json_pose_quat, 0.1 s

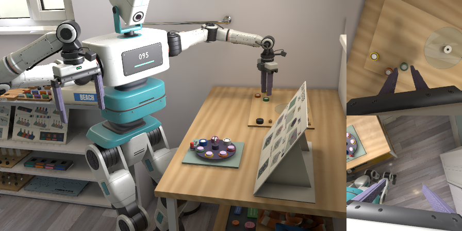R 262 -359 304, 0 0 -100, 0 -100 0, 128. L 263 696 60, 0 0 -100, 89 -45 0, 44. Base. Camera 1287 -889 748, -68 61 -40, 69 72 -7
{"right": {"position": [0.262, -0.359, 0.304], "rotation": [0.000, 1.000, 0.000, 0.000], "gripper": 0.128}, "left": {"position": [0.263, 0.696, 0.060], "rotation": [0.001, 0.852, 0.524, -0.001], "gripper": 0.044}, "base": [0.000, 0.000, 0.000]}

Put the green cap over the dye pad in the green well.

{"left": {"position": [0.263, 0.696, 0.054]}}
